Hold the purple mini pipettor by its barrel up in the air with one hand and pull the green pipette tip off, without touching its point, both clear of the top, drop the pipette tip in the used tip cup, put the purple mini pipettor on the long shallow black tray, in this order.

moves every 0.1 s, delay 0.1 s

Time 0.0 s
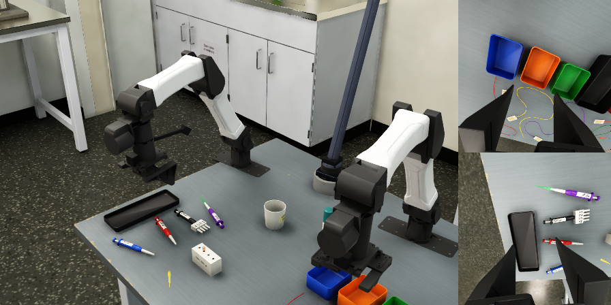C529 R451687549502600502576500436075 L563689452501600502575500434075

hold
R502500500499498500500
R504501499498495500495
R509501498495491501500
R514500495492487501497
R518500495490483502500
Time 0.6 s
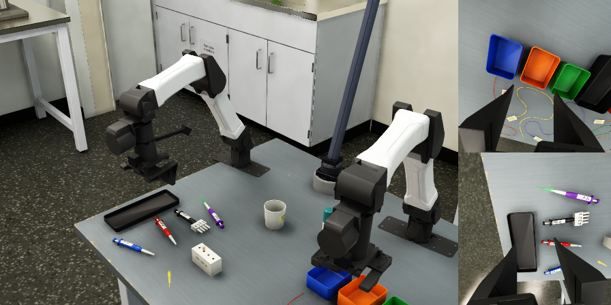C529 R452688549502600499580498440070 L563689452501600502575500434075

R518502495490482502497
R519504496490482502500
R519506496490481501497
R520507496490481501500
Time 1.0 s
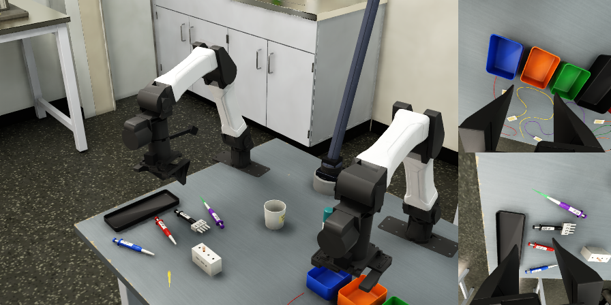C529 R459689547501599487592493461064 L563689452501600502575500434075

R520508496490481502496
R520508497490481502500
R520509497489481502497
R520510497489481502500
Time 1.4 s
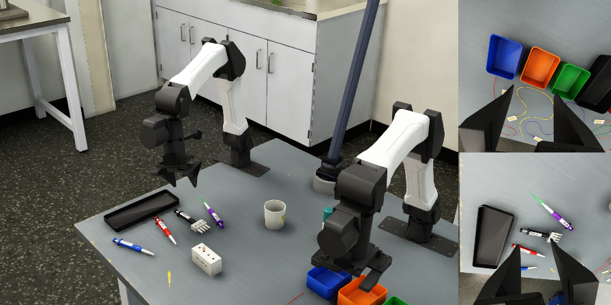C529 R467692545504597475599492486057 L563689452501600502575500434075

R520511497490481502500
R521512497490481501500
R520513497490482501500
R520514498490482502500
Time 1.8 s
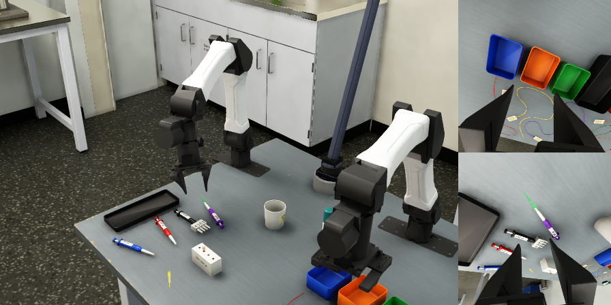C529 R474696544510593464599494512054 L563689452501600502575500434075

R519514499491483502500
R516511500492486501500
R511508500494490501500
R507504500496494501500
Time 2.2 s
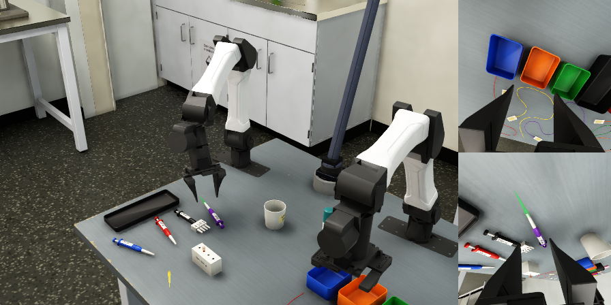C529 R482701544518588456594498534054 L563689452501600502575500434075

hold
hold
hold
hold
R503504493498497499494
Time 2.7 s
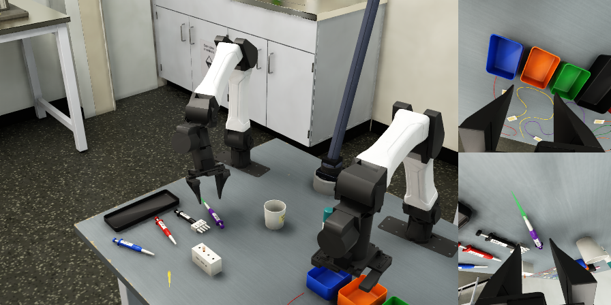C529 R483702544519587454592500538054 L563689452501600502575500434075

R504509487497494499486
R505515485497493498500
R505518487498494498496
R505518490498496499500
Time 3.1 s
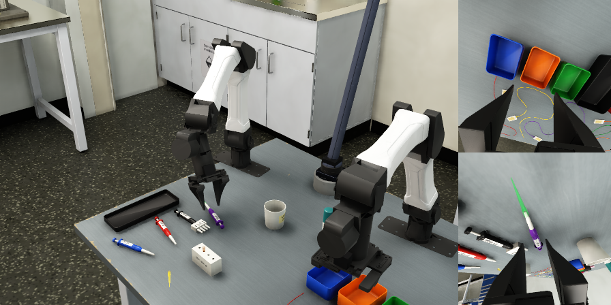C529 R484706539523585453590500544036 L563689452501600502575500434075

R504516494
R503510498
R502505499
hold
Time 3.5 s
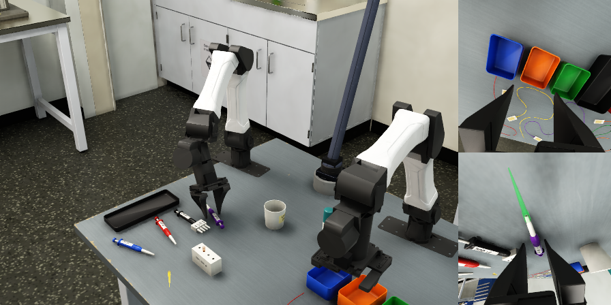C529 R485710537525584452589501546036 L563689452501600502575500434075

R502503500501499499464
hold
hold
hold
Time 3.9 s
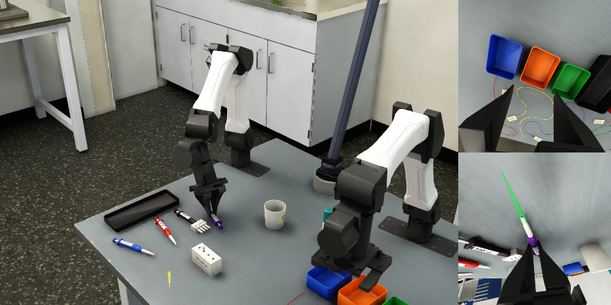C529 R485710537525584452589500546012 L563689452501600502575500434075

R502503501
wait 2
R502494500 L492498506501500503500
R502485499500500499500 L482496512502499507497
R503472495499503496500 L469493522504499512500
R504463491497505491500 L460489531506499516495
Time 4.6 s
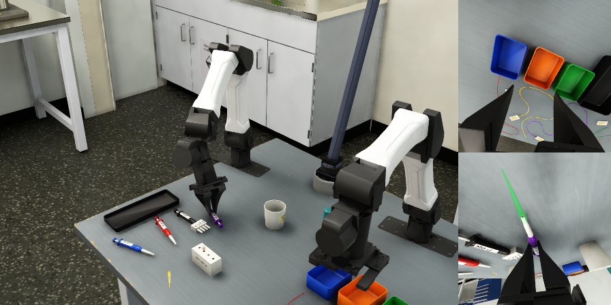C529 R485708537525584453589499546012 L560689454497600503575504435075

R505462487495507487500 L455488537507500518500
R504468486495509485500 L454487540507500519500
R504472486496510484500 L455487542508499519500
R504473485495510483500 L456485544508499519496
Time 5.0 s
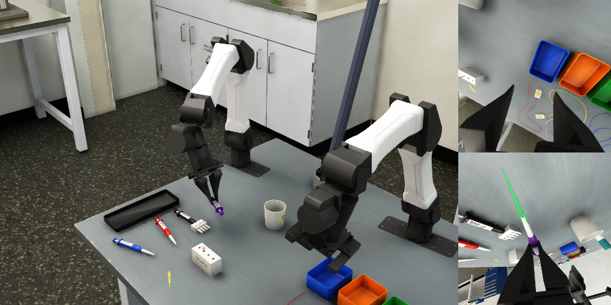C529 R487696533533578446592488538012 L543685467475596512572527436070

R503474485495510483500 L458485547508500519500
R502476486496510483500 L460486550507500518500
R502475487496510483500 L463486552507500518500
R502475487495510483500 L465485554508500518496
